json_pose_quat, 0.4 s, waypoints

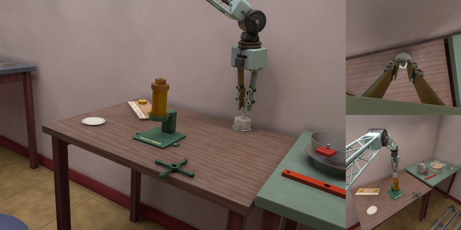R 750 -835 868, 10 -4 -99, -42 -91 -1, 27. Camera -471 -1132 1198, 84 44 -31, 48 -87 7
{"arm": {"position": [0.750, -0.835, 0.868], "rotation": [0.009, 0.975, -0.217, 0.053], "gripper": 0.027}}

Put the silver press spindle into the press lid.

{"arm": {"position": [0.750, -0.835, 0.883], "gripper": 0.020}}
